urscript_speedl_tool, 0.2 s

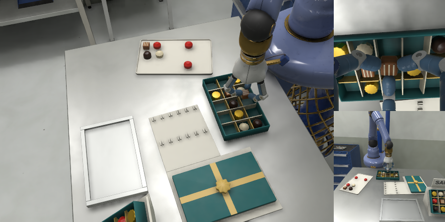R 191 702 550, 5 100 1, -36 3 -93, 22, tips 0 -20 133, 17 10 133, -16 8 132. Camera 1657, -5 82 58, 100 6 0

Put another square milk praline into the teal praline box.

speedl(in_tool([0.106, 0.095, 0.008, -0.01, 0.06, -0.23]), a=5)
rq_move(241)
set_thumb([0.000, 0.000, -0.005])
set_index([-0.005, 0.000, 0.000])
set_middle([0.005, -0.005, -0.004])
